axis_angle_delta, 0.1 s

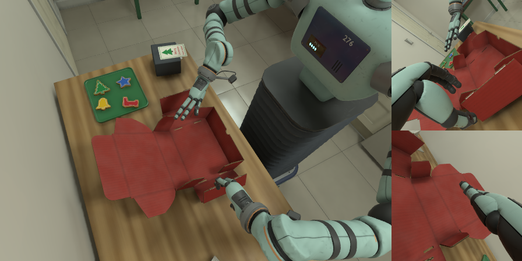R 468 -99 114, 29 11 -95, 83 46 31, 26, tips 48 87 62, 22 121 81, 3 129 85. L 519 212 163, 8 -20 -98, -8 97 -21, 46, tips 13 -11 105, 18 -69 106, 3 -69 105. Base. Camera 680 285 759, -25 -41 -87, -89 44 5

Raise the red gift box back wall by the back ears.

right position: 1.9 2.0 1.5; rotation: -0.26 0.34 0.91 15.8; gripper: 2.5; thumb: -0.1 0.0 0.0; index: 0.0 0.0 0.0
left position: 2.5 -3.2 0.8; rotation: 0.97 -0.23 -0.06 15.1; thumb: 0.0 0.0 0.0; middle: 0.0 0.0 0.0
base: 0.0 0.0 0.0
